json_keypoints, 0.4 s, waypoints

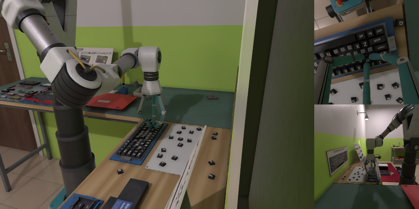R 378 37 28, 0 0 -100, 77 63 0, 14, tips 0 -13 199, 11 7 199, -12 7 200. Base. Camera 628 -825 474, -24 90 -37, 97 25 -3
{"arm": {"points": [378.2, 37.1, 147.7, 365.3, 26.5, 27.7, 391.6, 47.9, 27.7], "thumb": [0.0, -12.6, 199.2], "index": [11.4, 6.6, 199.5], "middle": [-12.3, 7.3, 199.6]}, "base": [0.0, 0.0, 0.000]}

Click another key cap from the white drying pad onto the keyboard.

{"arm": {"points": [377.7, 37.2, 145.5, 370.2, 31.3, 25.5, 385.8, 44.0, 25.5], "thumb": [0.0, -9.8, 198.5], "index": [8.2, 4.6, 198.5], "middle": [-8.6, 4.6, 198.4]}, "base": [0.0, -0.1, 0.000]}
